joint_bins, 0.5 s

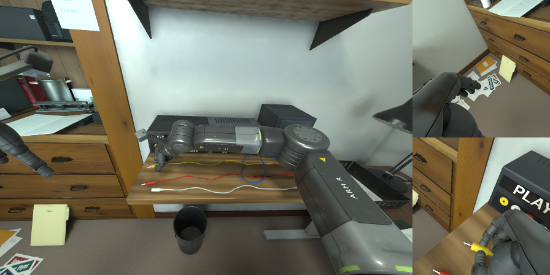R joints 109 28 -96 95 -110 57 -100, 590 -2 29, -4 36 -93, 100 5 -3, 0, tips 18 36 106, 18 57 108, 7 44 63, -10 42 56, -22 42 51. L joints 153 41 -113 111 -85 102 -58, 468 227 204, 15 -9 -98, -50 -86 0, 96, tips 15 12 123, 21 -106 124, 4 -106 125, -13 -107 122, -28 -104 102. Torso joints 181. Base. Head -20 22. Camera 167 -31 406, 80 -32 -51, -33 -94 6

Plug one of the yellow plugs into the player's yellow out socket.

137 132 130 136 127 166 195 0 128 128 128 128 128 128 128 128 128 128 129 128 128 128 128 128 128 128 128 128 128 128 255 128 128 128 128 128 128 128 128 128 128 128 128 128 128 128 128 128 128 128 128 128
